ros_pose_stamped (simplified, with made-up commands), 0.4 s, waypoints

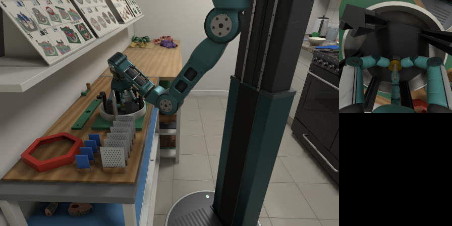R 348 -362 56, 1 0 -100, 22 97 1, 28, tips 0 -23 136, 19 11 136, -19 11 136. Base. Camera 525 600 527, -35 -81 -47, -92 40 0
pose: {position: {x: 0.3476, y: -0.3620, z: 0.0562}, orientation: {x: 0.113, y: 0.994, z: 0.003, w: 0.003}}
gripper: {position: 0.0280}
thumb: {thumb_x: 0.0000, thumb_y: -0.0234, thumb_z: 0.1362}
index: {index_x: 0.0186, index_y: 0.0107, index_z: 0.1361}
middle: {middle_x: -0.0190, middle_y: 0.0109, middle_z: 0.1361}
base: {forward: 0.0000, left: 0.0000, turn_left: 0.000}

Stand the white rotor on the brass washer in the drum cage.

pose: {position: {x: 0.3476, y: -0.3621, z: 0.0563}, orientation: {x: 0.114, y: 0.994, z: 0.002, w: 0.003}}
gripper: {position: 0.0377}
thumb: {thumb_x: 0.0000, thumb_y: -0.0275, thumb_z: 0.1362}
index: {index_x: 0.0236, index_y: 0.0137, index_z: 0.1361}
middle: {middle_x: -0.0229, middle_y: 0.0129, middle_z: 0.1361}
